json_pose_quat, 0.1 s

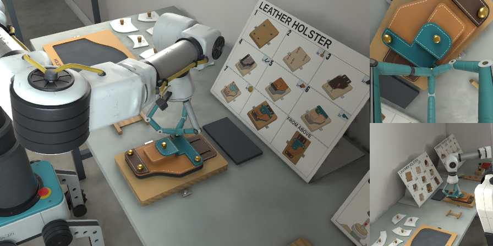R 427 -385 26, 0 0 -100, -17 98 0, 0, tips 0 -4 166, 4 4 167, -5 3 167. Base. Camera 91 -1044 704, 36 67 -64, 88 -47 0
{"arm": {"position": [0.427, -0.385, 0.026], "rotation": [0.002, -0.087, 0.996, -0.001], "gripper": 0.000, "thumb": [0.000, -0.004, 0.166], "index": [0.004, 0.004, 0.167], "middle": [-0.005, 0.003, 0.167]}, "base": [0.000, 0.000, 0.000]}

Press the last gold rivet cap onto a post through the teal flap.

{"arm": {"position": [0.427, -0.384, 0.044], "rotation": [0.001, -0.088, 0.996, -0.001], "thumb": [0.000, 0.003, 0.163], "index": [-0.005, -0.002, 0.162], "middle": [0.004, -0.002, 0.163]}}
